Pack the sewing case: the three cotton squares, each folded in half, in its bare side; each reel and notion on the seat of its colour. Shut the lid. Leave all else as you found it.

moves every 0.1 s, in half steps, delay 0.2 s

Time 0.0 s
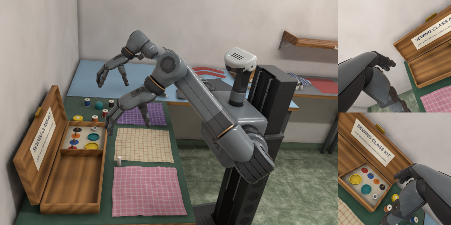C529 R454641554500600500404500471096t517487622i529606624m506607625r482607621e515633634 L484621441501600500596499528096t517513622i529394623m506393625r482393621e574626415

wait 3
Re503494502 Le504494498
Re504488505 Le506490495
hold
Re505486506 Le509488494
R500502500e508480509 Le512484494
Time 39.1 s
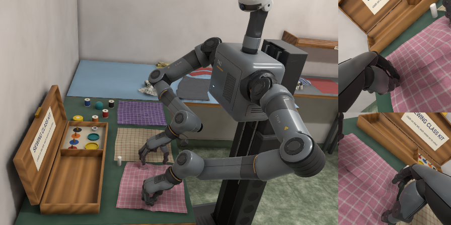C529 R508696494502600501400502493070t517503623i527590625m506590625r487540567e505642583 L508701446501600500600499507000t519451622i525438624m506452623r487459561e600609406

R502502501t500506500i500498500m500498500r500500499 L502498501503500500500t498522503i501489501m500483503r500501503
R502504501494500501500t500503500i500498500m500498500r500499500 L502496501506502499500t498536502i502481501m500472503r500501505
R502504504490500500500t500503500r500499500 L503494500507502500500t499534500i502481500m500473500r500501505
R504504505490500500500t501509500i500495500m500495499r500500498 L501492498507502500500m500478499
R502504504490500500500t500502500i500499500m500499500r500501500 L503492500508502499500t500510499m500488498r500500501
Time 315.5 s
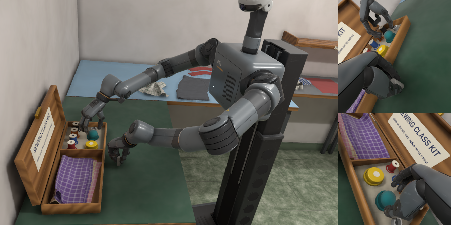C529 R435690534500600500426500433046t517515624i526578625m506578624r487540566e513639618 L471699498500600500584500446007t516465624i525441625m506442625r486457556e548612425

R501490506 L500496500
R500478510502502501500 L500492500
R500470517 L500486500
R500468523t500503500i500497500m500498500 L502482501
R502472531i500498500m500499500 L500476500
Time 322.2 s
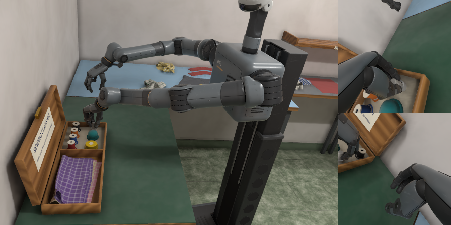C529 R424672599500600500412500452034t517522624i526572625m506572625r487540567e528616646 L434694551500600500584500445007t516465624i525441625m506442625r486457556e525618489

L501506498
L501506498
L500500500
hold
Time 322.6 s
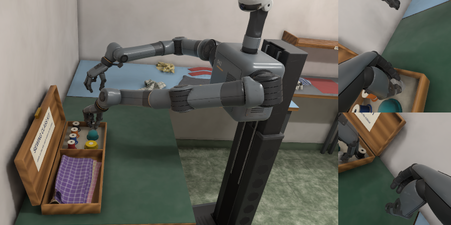C529 R424672599500600500412500452034t517522624i526572625m506572625r487540567e528616646 L434694551500600500584500445007t516465624i525441625m506442625r486457556e526618490

L500500500
Lt503486496i499509498m500504499
hold
hold
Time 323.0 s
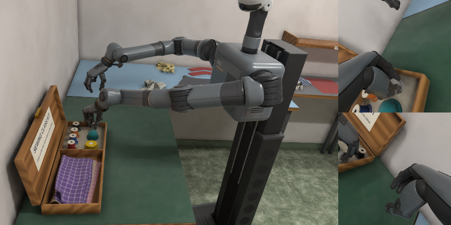C529 R424672599500600500412500452034t517522624i526572625m506572625r487540567e528616646 L434694551500600500584500445007t516465624i525441625m506442625r486457556e525618490

Lt503488496
Lt501495498i500504498m500502499
Lt499500500i500499500m500499500
Lt500501500
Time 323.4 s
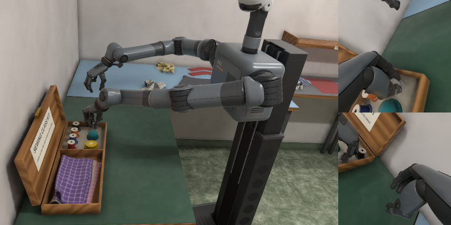C529 R424672599500600500412500452034t517522624i526572625m506572625r487540567e528616646 L434694551500600500584500445008t517465624i525441626m506442625r486457556e525618490

Lt500501500i500498500m500498500
Lt500502500i500498500m500497500
Lt500504500i500496500m500495500
Lt500505499i500495499m500494499r500502504
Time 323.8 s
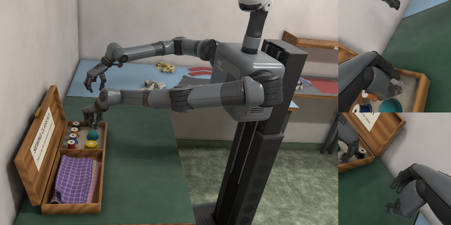C529 R424672599500600500412500452034t517522624i526572625m506572625r487540567e528616646 L434694551500600500584500445012t516467624i525438626m506440625r486457556e526618490

Lt501503499i500498499m500497499r500501505
Lr500500507
Li500501500m500501500r500501506
Lt500499500r500501505
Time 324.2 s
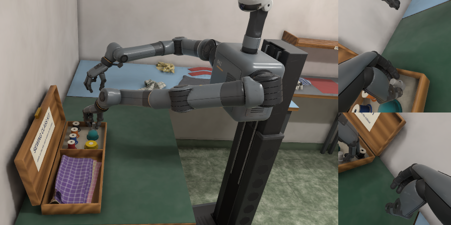C529 R424672599500600500412500452034t517522624i526572625m506572625r487540567e528616646 L434694551500600500584500445020t517471623i525435625m506435624r487459561e526618490

hold
hold
Lr500500501
L501496498
L501490498
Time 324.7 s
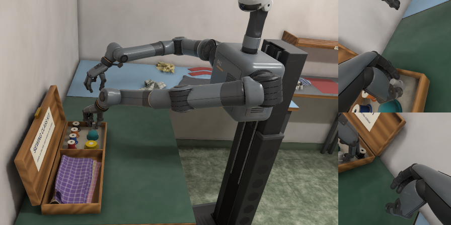C529 R424672599500600500412500452034t517522624i526572625m506572625r487540567e528616646 L434694551500600500584500445018t517470623i525435625m506436624r487460566e526618490

L500484500
L502478501
L500474500
L500472500
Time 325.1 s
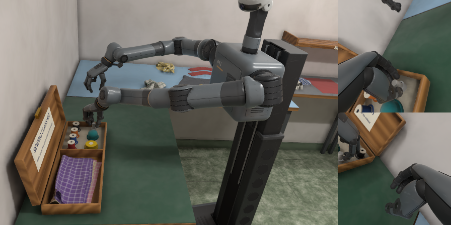C529 R424672599500600500412500452034t517522624i526572625m506572625r487540567e528616646 L434691551500600500584500445018t517470623i525435625m506436624r487460567e525616487

L502482501
L500492497
hold
hold
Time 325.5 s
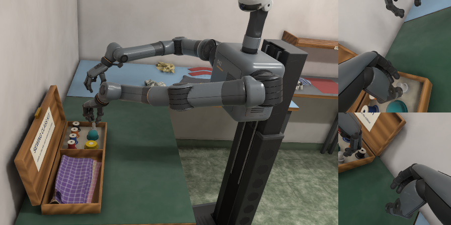C529 R424672599500600500412500452034t517522624i526572625m506572625r487540567e528616646 L434687550500600500584500445018t517470623i525435625m506436624r487460567e524614485

L504490498t500501500i500499499m500499500
L508478496t500503500i500497499m500497500
L513468490
L518466486t500503500i500497500m500497500
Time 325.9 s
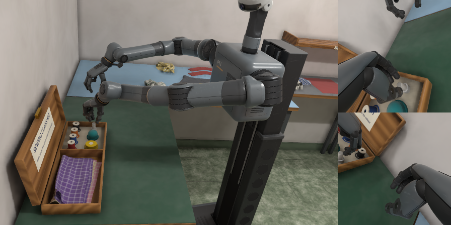C529 R424672599500600500412500452034t517522624i526572625m506572625r487540567e528616646 L435685550500600500584500445020t517471623i525435624m506435624r487460567e523613482

L521472478t500507500i501493500m500493500
L523480472t500511500i501490500m500490500e500474447
R501498496 L529482462
R500496493 L534484451
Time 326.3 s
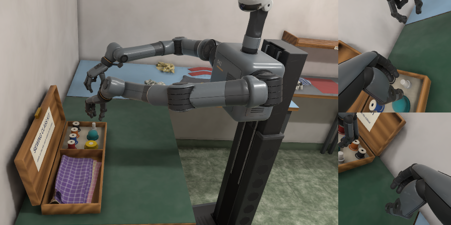C529 R424672599500600500412500452034t517522624i526572625m506572625r487540567e528616646 L439679546500600500584500445035t517478624i526427624m506427624r487460567e523608471

R499492484499502502500 L541486438500498497500m500498500
R500490477498502503500 L543486432
R500488473498502503500 L545486426500498500500
R498486469498504503500 L546490422e534480418
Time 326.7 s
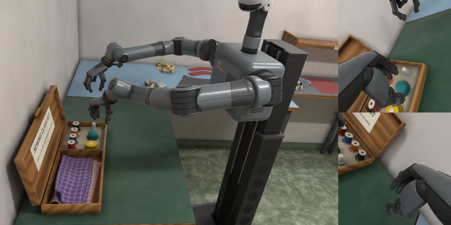C529 R424670596499600499412499452034t517522624i526572625m506572625r487540567e528616645 L447675533500600500584500446045t517484623i526423624m506423624r487460567e526604454

R498484463498504506500 L547492420500498497500
R497484460498504506500 L547490420500498497500
R500482457498504506500 L547490420
R498480456498504506500 L544492421500498500500t500503500i500497500m500497500
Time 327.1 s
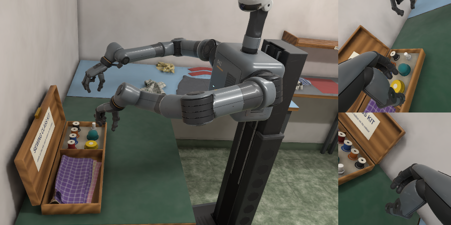C529 R424667589496600498411495455034t517522624i526572625m506572625r487540567e526618644 L457673516500600500585500448045t517484623i526423624m506422624r487460567e535600437

R499482454496504505500 L542492424t500507500i501492500m500492500e552478441
R498484453496504505500 L544492425500498497500m500493500
R497482450497504508500 L543494422500498497500
R498480446497506508500 L546496419500496497500
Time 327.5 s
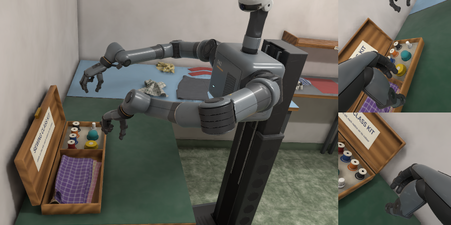C529 R423663579491600496410491458034t517522624i526572625m506572625r487540567e524620642 L467671500499600500586501449057t517489623i527416624m506416624r487460567e547596423

R498478436497506508500 L546494415
R497476428496506509500 L546492415500498500500
R496476422497508510500 L545494416500498500500e571470468
R496476419497510510500 L543496420500496500500
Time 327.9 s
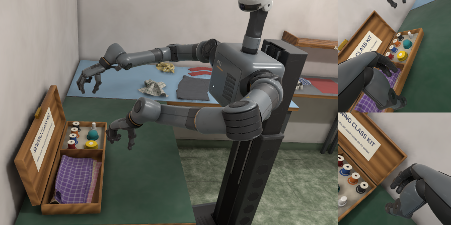C529 R422659565485599494409484462034t517522624i526572625m506572625r487540567e520625636 L477670482499600500587500451059t517491623i527415624m506415624r487460567e563592413

R495474416497510510500 L540496423
R495474416496508509500 L538496426500498497500
R494476418496508509500 L535496434
R494478421497508510500 L530496440
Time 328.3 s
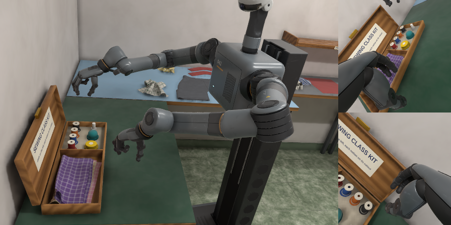C529 R421653547478597493408477469034t517522624i526572625m506572625r487540567e513631625 L486669465500600500588500452059t517491623i527415624m506415624r487460567e578586409

R495480426497508510500 L528496443
R495482434498506509500e473504450 L527496448
R494484438497506508500e475498454 L526496449
R493484442497506508500e479502452 L524496451
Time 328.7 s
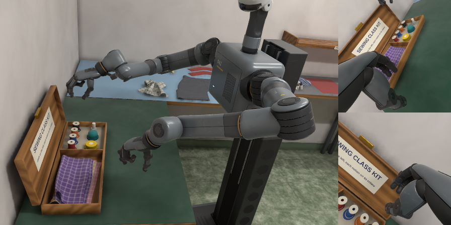C529 R420648531471595492408470475034t517522624i526572625m506572625r487540567e506634613 L492668452500600500588500452059t517491623i527415624m506415624r487460567e588583408

R493486442498506506500e481504448 L523496452500498500500
R493486440500506507500e482500447 L521498456
R493486440498506509500 L519498462
R492488441498504509500 L517498468
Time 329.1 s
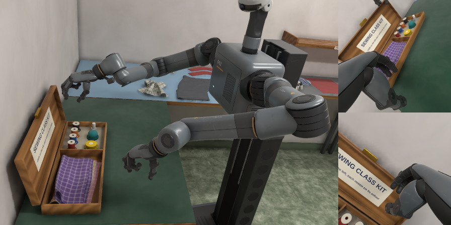C529 R418645518465594493409465480034t517522624i526572625m506572625r487540567e502634602 L497667442500600500588500453059t517491623i527415624m506415624r487460567e596581408

R490488443498504509500 L512498477
R491486446498506509500 L505498486
R491486448498506506500 L502500494
R494490451498504506500
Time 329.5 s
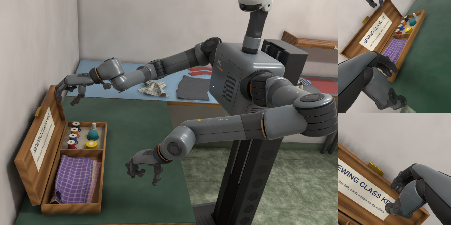C529 R416642505459591493410459484034t517522624i526572625m506572625r487540567e499633590 L500667437500600500588500453059t517491623i527415624m506415624r487460567e599580408

R495490456498504506500
R493492462499504504500
R494492468499502504500
R496494475499502504500
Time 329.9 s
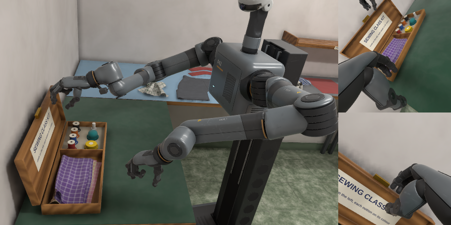C529 R414640496456590494411455487034t517522624i526572625m506572625r487540567e498631580 L500667437500600500588500453059t517491623i527415624m506415624r487460567e599580408

R499494482499502504500
R498498489
hold
hold
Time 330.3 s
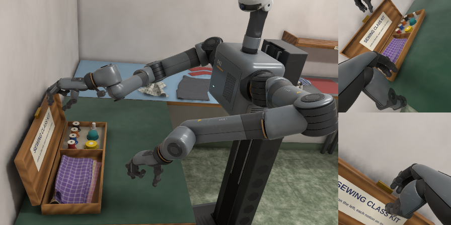C529 R414639491454588494412453489034t517522624i526572625m506572625r487540567e498630576 L500667437500600500588500453059t517491623i527415624m506415624r487460567e599580408

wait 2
R494500498i500499500
R485500496501500498500
R474500491501500496500e493480482
R467502488499498494500e492476477
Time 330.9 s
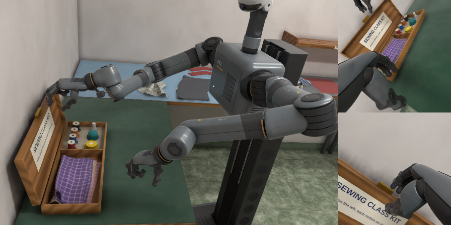C529 R413639491454588494412453489034t517522624i526572625m506572625r487540567e498629575 L500667437500600500588500453059t517491623i527415624m506415624r487460567e599580408

R465502486499498494500e494476471
R464504488501498496500
R467504490501500496500
R476504492501500496500
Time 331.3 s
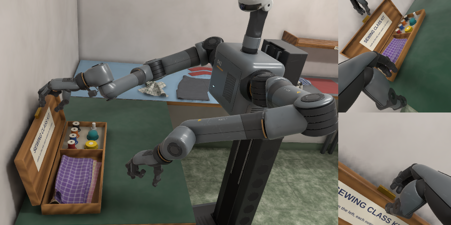C529 R406640488457590494411457488033t517522624i526571625m506572625r487540567e497624569 L500667437500600500588500453059t517491623i527415624m506415624r487460567e599580408

R484506495501500496500
R490510497501500496500
R491510498500500497500
R493512500500500497500
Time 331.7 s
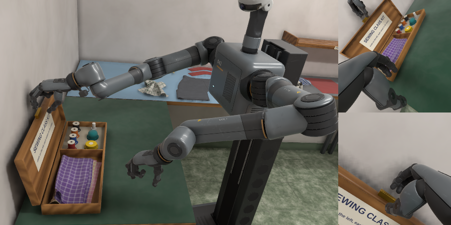C529 R401641487461592495409461487033t517522624i526571625m506572625r487540567e497621563 L500667437500600500588500453059t517491623i527415624m506415624r487460567e599580408

R494512501
R497508500
R497506500
R497504500500500497500 L500500500
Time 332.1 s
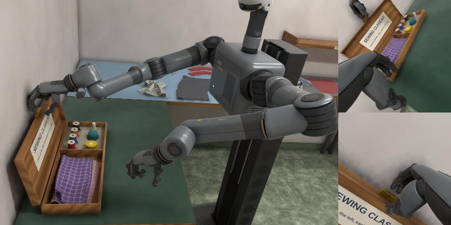C529 R399643486462592495409462487033t517522624i526571625m506571625r487540567e497621562 L500667437500600500588500453059t517491623i527415624m506415624r487460567e599580408

hold
hold
hold
R497506500
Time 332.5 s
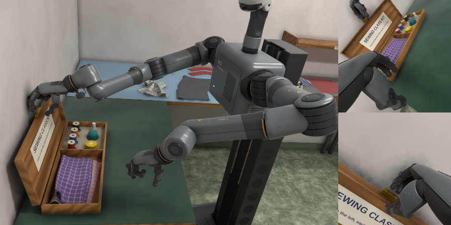C529 R399644486463593495408462487033t517522624i526571625m506571625r487540567e497621562 L500667437500600500588500453059t517491623i527415624m506415624r487460567e599580408

R497510500
R496514502
R496516502
R496516502
R496516502
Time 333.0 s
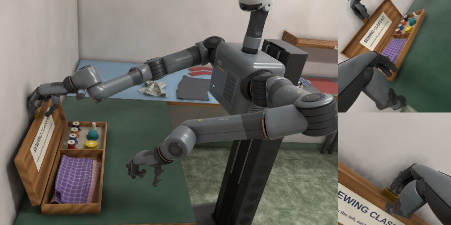C529 R399645486462592495408462487033t517522624i526571625m506571625r487540567e498621562 L500667437500600500588500453059t517491623i527415624m506415624r487460567e599580408

R496516502m500502500
R496512502
hold
hold
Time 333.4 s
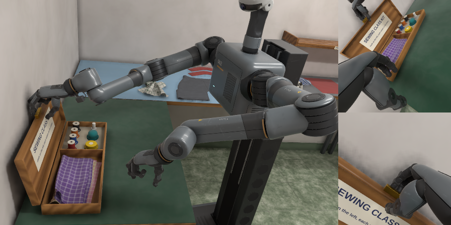C529 R399648486462592495408462487033t517522624i526571625m506571624r487540567e498622562 L500667437500600500588500453059t517491623i527415624m506415624r487460567e599580408

Rt500501500i500499500m500501500
R502504501502498497500
R508502503
R515498504m500499500
R522496504t500502500m500497500
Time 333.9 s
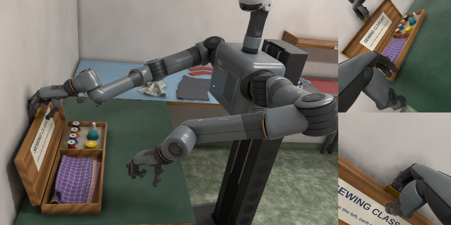C529 R400648487463593495408463486032t517522624i526571625m506572624r487540567e498623563 L500667437500600500588500453059t517491623i527415624m506415624r487460567e599580408

R525494504t500504499i500497499m500498499
R523494502t500507499i500494499m500496499r500500498
R519494502t501510498i499493499m500495498r500500497
R518496503r500500497
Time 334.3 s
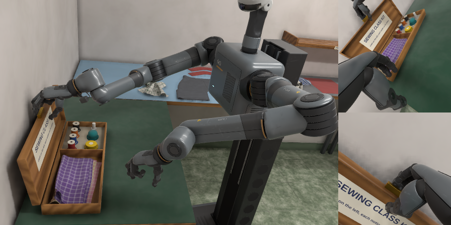C529 R404648487463593495408463486030t517525623i526572625m506572625r487540567e498625566 L500667437500600500588500453059t517491623i527415624m506415624r487460567e599580408

R518496503t500495501i500499500m500498500r500500502
R520496503t499494501m500501501
R520498503t499498501i500498500m500499500r500500502
R520498503t500506499i500495499m500496499r500500497e498504513
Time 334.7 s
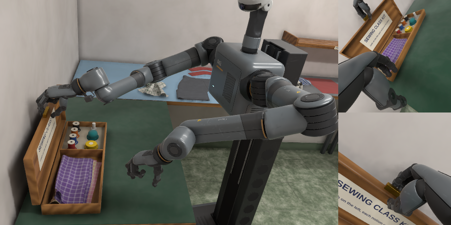C529 R407647488463593495408463486024t517529623i526570625m506570624r487540565e498627569 L500667437500600500588500453059t517491623i527415624m506415624r487460567e599580408

R519498502t501509498i499493498m500495498r500500497
R519500502r500500497
R520500503t500494501i500499500m500498500r500500503
R520500503t499492502m500498501
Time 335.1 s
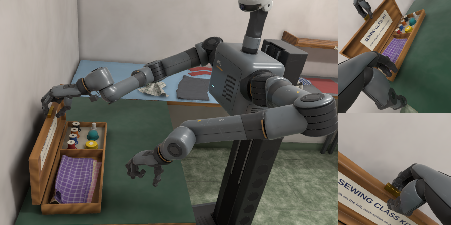C529 R411646488463593495408463486019t517533622i525568624m506569624r487540564e498628571 L500667437500600500588500453059t517491623i527415624m506415624r487460567e599580408

R520500503t499491502i500499501
R520502503t500497501
R525504504i500497500m500496500
R528504503500500500500
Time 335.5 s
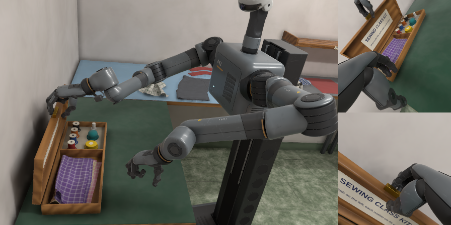C529 R415646489463593495408463486027t517525624i526569625m506569625r487540567e498630573 L500667437500600500588500453059t517491623i527415624m506415624r487460567e599580408

R529508504499500502500
R529510504500500503500i500497499m500496499
R529512504500500503500
R528512503500500503500
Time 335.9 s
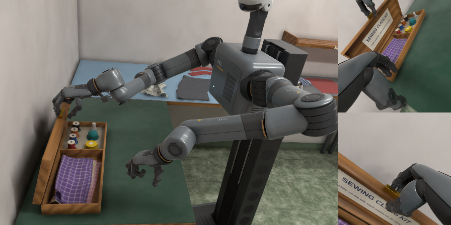C529 R421646490462592495409461486026t517526624i525568625m506568625r487540567e500634577 L500667437500600500588500453059t517491623i527415624m506415624r487460567e599580408

R520510503500500503500
R512508501499500502500
R504506501
Ri500501500m500498499
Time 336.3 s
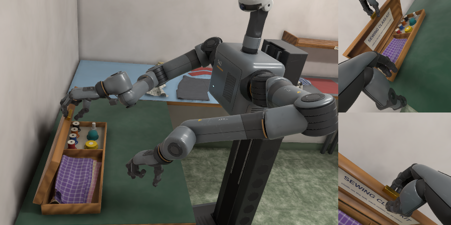C529 R426648491459591495410459486024t517526624i525566624m506567625r487540567e501636579 L500667437500600500588500453059t517491623i527415624m506415624r487460567e599580408

R500504500
hold
R500504500i500501500m500498499
R503506500500500500500e498498506
R509508502500500503500
R516510502499500504500i500501501m500498500
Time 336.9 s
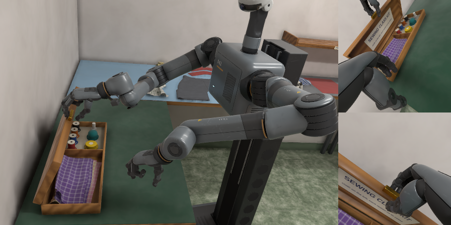C529 R427648491459591494410458486025t517526624i525567624m506567624r487540567e501636580 L500667437500600500588500453059t517491623i527415624m506415624r487460567e599580408

R520512503499500504500
R525516504498500506500i500501501
R528518503500500507500i500501500
R525520504500500507500
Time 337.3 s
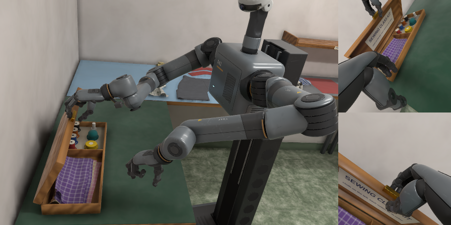C529 R431649491455589494412455487026t517526624i525568625m506568625r487540567e503639582 L500667437500600500588500453059t517491623i527415624m506415624r487460567e599580408

R523520502499500504500t500499500i500503500m500499499
R520520503499500504500t500497500i501505500m500502500
R520520503m500503500
R519522502500500503500i500502500m500503500
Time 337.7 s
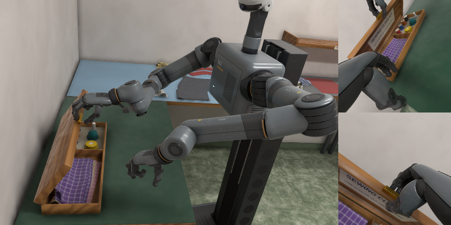C529 R436652492451587493414450487027t517525624i526569625m506568624r487540567e505642585 L500667437500600500588500453059t517491623i527415624m506415624r487460567e599580408

R518524503500500503500i500499500
R516526502499500502500
R516528502499500502500m500501501e507508510
R513528502
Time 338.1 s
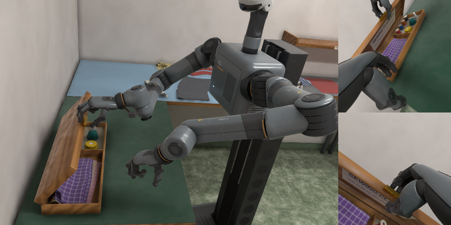C529 R441655493448585492416447487032t517523624i526572625m506571623r487540567e507645587 L500667437500600500588500453059t517491623i527415624m506415624r487460567e599580408

R512524501502500501500t500497500i500501500m500503501
R513522502500500503500t500494499i500505499m500506500
R515522504i501505499m500506500
R515522504t500497500i500504499m500502500
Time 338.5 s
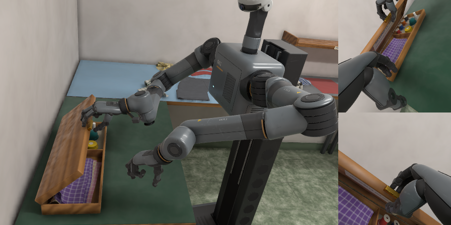C529 R444661493447584492417446488035t517522624i526573625m506573625r487540567e509647588 L500667437500600500588500453059t517491623i527415624m506415624r487460567e599580408

R513524502500500503500i500502500
R512526501
R512526501m500498500
R512524501499500502500i500498501
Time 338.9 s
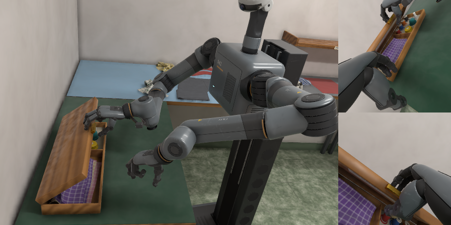C529 R447666494445583492418444488044t517517624i526578624m506578625r487540567e511649589 L500667437500600500588500453059t517491623i527415624m506415624r487460567e599580408

R512522501
R509520502i500498500m500498500
R507516500
R504512501
